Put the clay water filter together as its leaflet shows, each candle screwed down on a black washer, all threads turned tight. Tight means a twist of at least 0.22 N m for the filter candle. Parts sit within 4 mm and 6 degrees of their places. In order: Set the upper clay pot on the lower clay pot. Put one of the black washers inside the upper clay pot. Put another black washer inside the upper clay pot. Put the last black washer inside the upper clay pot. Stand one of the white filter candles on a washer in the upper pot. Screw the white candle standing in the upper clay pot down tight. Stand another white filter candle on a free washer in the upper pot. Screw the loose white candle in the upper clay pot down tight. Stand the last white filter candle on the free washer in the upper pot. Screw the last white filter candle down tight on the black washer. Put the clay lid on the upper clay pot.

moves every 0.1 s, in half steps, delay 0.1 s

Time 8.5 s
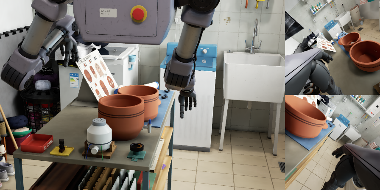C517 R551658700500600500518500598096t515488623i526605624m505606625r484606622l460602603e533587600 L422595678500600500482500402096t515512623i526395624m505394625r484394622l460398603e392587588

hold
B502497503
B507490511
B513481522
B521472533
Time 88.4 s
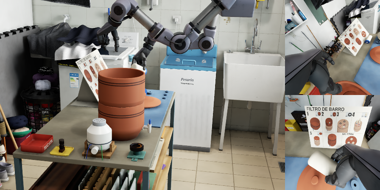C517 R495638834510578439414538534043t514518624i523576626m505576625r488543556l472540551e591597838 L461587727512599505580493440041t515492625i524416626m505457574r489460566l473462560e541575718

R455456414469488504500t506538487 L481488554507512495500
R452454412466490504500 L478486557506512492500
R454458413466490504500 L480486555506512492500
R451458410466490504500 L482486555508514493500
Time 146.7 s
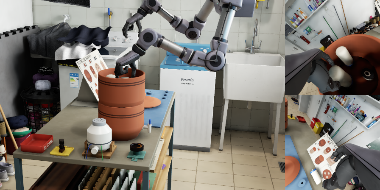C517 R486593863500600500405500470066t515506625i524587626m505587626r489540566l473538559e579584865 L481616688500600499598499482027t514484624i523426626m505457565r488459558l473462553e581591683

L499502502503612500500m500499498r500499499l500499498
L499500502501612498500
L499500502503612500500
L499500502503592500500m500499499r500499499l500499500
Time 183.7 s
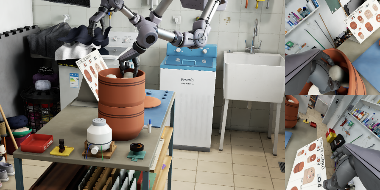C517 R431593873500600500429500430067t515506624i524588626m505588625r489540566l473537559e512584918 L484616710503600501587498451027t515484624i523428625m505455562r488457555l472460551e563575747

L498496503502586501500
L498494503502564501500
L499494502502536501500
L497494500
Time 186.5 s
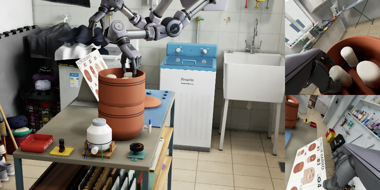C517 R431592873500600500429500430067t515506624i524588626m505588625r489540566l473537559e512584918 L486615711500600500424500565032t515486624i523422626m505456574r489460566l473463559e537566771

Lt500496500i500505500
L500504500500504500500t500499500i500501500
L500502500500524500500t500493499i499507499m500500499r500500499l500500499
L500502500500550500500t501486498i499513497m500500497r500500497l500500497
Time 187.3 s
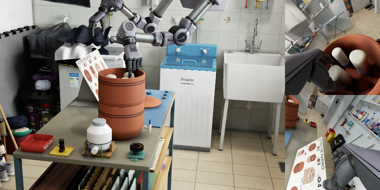C517 R431592873500600500429500430067t515506624i524588626m505588625r489540566l473537559e512584918 L486616711500600501489499599027t514482624i523425625m505456570r489460562l473463555e552582778

L500502497500618500500m500500497r500500497l500500498
L500502497500618500500
L497502498502618501500m500500497r500499497l500499498
L496502499502614501500
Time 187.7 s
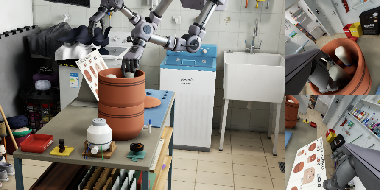C517 R431592873500600500429500430067t515506624i524588626m505588625r489540566l473537559e512584918 L486616710501600500561499580027t515483624i523425625m505456567r489460559l473462554e564588775

L496502499502616501500m500500497r500499498l500499498
L496502502503618502500
L496502502504616501500
L496502502503618500500m500499499r500499499l500499499
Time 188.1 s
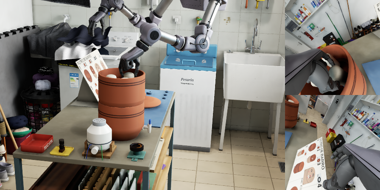C517 R431593873500600500429500430067t515506624i524588626m505588625r489540566l473537559e512584918 L485616710501600499600499506027t514483624i523425625m505456564r488458557l473461551e572586759

L498502503503616500500
L498502503504610501500
L499500504504592501500
L499500504503568500500
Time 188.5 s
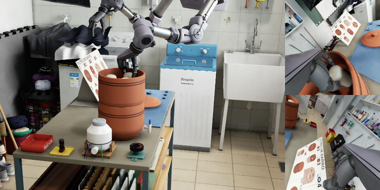C517 R431592873500600500429500430067t515506624i524588626m505588625r489540566l473537559e512584918 L484616710500600499572499431028t515483624i523426625m505455563r488457556l472460551e561572745

L500500503501536498500
L500500503
L500500503500502500500
hold
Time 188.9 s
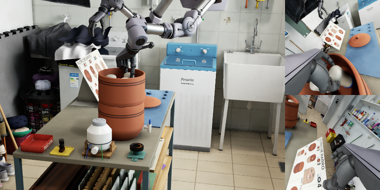C517 R431592873500600500429500430067t515506624i524588626m505588625r489540566l473537559e512584918 L484616710500600500554499416028t514483624i523426625m505455563r488457556l472460551e552563743

hold
Lt502486498i499513498
L500498500501496498500t501495500i500504500
L500490500500476500500t500501500i500499500
L501486498500450500500
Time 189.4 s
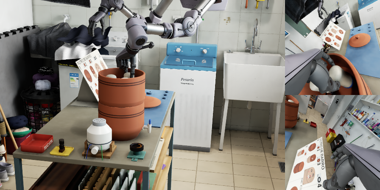C517 R431592873500600500429500430067t515506624i524588626m505588625r489540566l473537559e512584918 L484615710501600500557500418029t514485625i523426626m505455563r488457556l472460551e554566744

L502486497500420500500i500499500
L502490497500398500500t500501500i500499500
L506496499500386500500t500503500i500497500m500501502r500501502l500501502
L504500498499384502500t501503500i501496500m500501506r500501505l500501504
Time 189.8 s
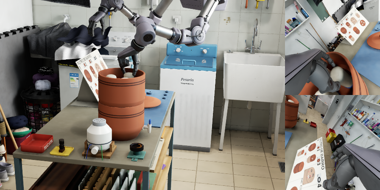C517 R431592873500600500429500430067t515506624i524588626m505588625r489540566l473537559e512584918 L485613710501600500590499457030t514485624i523424626m505455563r488457556l472460551e566577747

L501500498499384502500m500502507r500503506l500501504
L503500500499384502500t501500500m500500506r500502506l500501505
L504500501497384500500m500500505r500501505l500501505
L503500502498384499500
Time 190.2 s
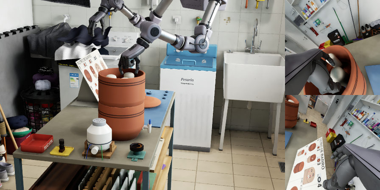C517 R431592873500600500429500430067t515506624i524588626m505588625r489540566l473537559e512584918 L486613710500600501587500549034t515487624i523421626m505457571r489460563l473462557e569589767

L502500504500382497500m500500502
L500500503498384496500r500500501
L500500503498384496500m500500501
L499500504497382498500
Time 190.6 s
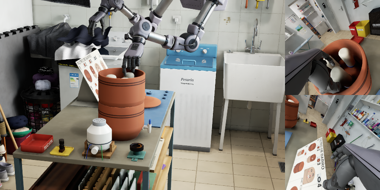C517 R431593873500600500429500430067t515506624i524588626m505588625r489540566l473537559e512584918 L486613710499600501519499598033t515487624i523420626m505457574r489460566l473462559e556584777

L499502504498384496500
L498504506500388497500
L499508504498408496500
L500512503500434497500t500498500i500502500
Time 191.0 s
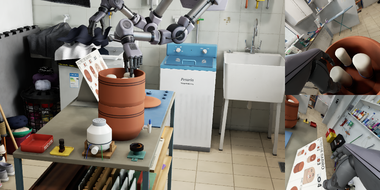C517 R431592873500600500429500430067t515506624i524588626m505588625r489540566l473537559e512584918 L486614711499600500441499580033t515487624i523420626m505457574r489460566l473462559e540570773

L502512501501464498500t500495500i500505500
L501504498501488498500
L500504500t500496500i500505500
L500504500500504500500
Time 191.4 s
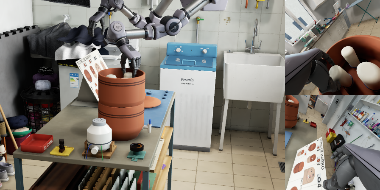C517 R431592873500600500429500430067t515506624i524588626m505588625r489540566l473537559e512584918 L486615711500600500424500565029t515485624i523424626m505457574r489460566l473462559e536565771

L500504500500524500500t500490499i499509499m500500498r500499498l500500499
L501504498500550500500t501483497i499515496m500500497r500500497l500500497
L501504498500580500500t502483497i499516496m500500497r500500497
L501504498500604500500t503481497i499518496m500500497r500500497l500500498
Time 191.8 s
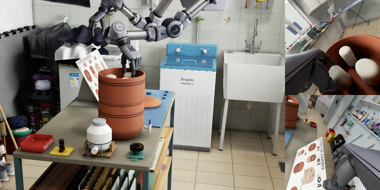C517 R431592873500600500429500430067t515506624i524588626m505588625r489540566l473537559e512584918 L486616711500600500442500581027t514483624i523425625m505457572r489460564l473462557e543574775

L501502498500616500500t503482497m500500497r500500497l500500498
L501502496500620500500m500500497r500500497l500500498
L500502497500618500500m500500497r500499497l500500498
L500502497499618502500
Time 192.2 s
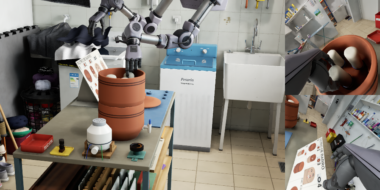C517 R431592873500600500429500430067t515506624i524588626m505588625r489540566l473537559e512584918 L486616710501600501522499598027t514483624i523426625m505457568r489460560l473462554e560587776

L498502499500616503500t503482497m500500497r500499498l500499498
L498502499502618501500
L497502500500618500500m500499497r500499498l500499498
L497502500502618501500
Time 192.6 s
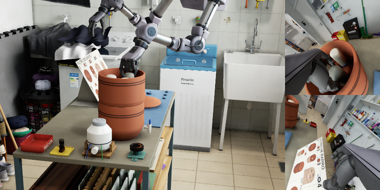C517 R431592873500600500429500430067t515506624i524588626m505588625r489540566l473537559e512584918 L486616710501600500582499557027t514483624i523426625m505457565r488459557l473462553e569589767

L496502502502618501500
L496502502502618501500m500499499r500499499l500499499
L498502503502618501500
L498502503502612501500
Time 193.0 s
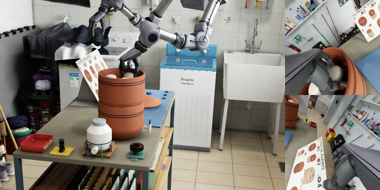C517 R431593873500600500429500430067t515506624i524588626m505588625r489540566l473537559e512584918 L485616710501600499594498465028t514483624i523426625m505455563r488457556l472461551e566577748

L499502504502596501500
L499502504502568501500
L500502503502538501500
hold
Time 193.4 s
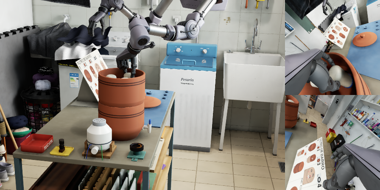C517 R431592873500600500429500430067t515506624i524588626m505588625r489540566l473537559e512584918 L484616710500600500557500418028t515483624i523426625m505455562r488457555l472460551e552564743

hold
hold
L500500500t503486498i499513498
L500498500500496500500t501495499i500504499
L500492500500476500500t500501500i500500499
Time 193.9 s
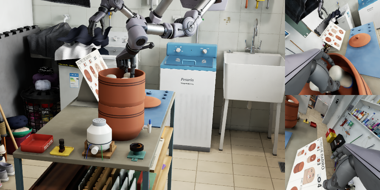C517 R431592873500600500429500430067t515506624i524588626m505588625r489540566l473537559e512584918 L484616710500600500555500416028t514483624i523425626m505455562r488457555l472460551e552564743

L501486498500452500500i500499500
L502486497500420500500
L502490497500398500500t500501500i500499500
L503496500500386500500t500503500i500497500m500501503r500501503l500501502
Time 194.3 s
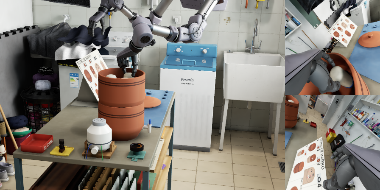C517 R431592873500600500429500430067t515506624i524588626m505588625r489540566l473537559e512584918 L485613710501600500586499449030t514484624i523424626m505455562r488457555l472460551e567577747

L503498500500386500500i500496500m500501506r500501505l500501504
L503500500499382502500t501502500m500500506r500501505l500502506
L503502500497386500500m500500506r500501505l500501505
L503500502497384500500m500500505r500501505l500501504
